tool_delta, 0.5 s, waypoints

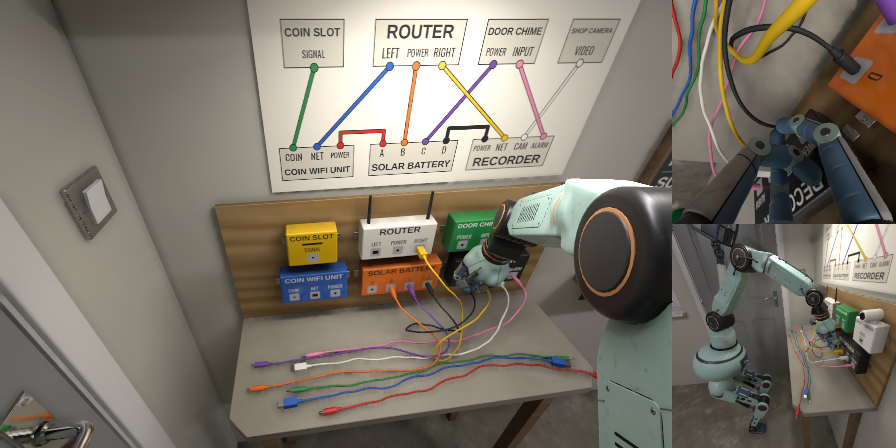R 329 551 536, -3 96 29, -13 -29 95, 14, tips 0 28 100, 7 -5 142, -8 -4 142. Base. Head -8 34. Camera 1429, 0 56 83, 100 0 0

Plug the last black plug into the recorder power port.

R500511503499500500505t500500500i480506490m519506491 B500500500 E500501
